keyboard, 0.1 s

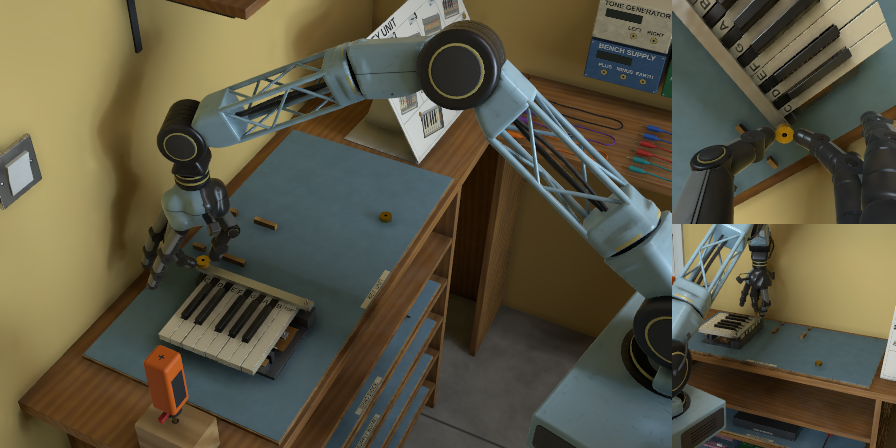R -247 1132 1182, -1 100 0, -91 -1 -41, 22, tips 0 -23 176, 30 102 174, 0 22 178, -30 97 176. Camera 1223, 0 67 75, 100 0 0

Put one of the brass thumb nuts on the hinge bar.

> r1 q9 thumb 0 -1 0 middle 0 1 0
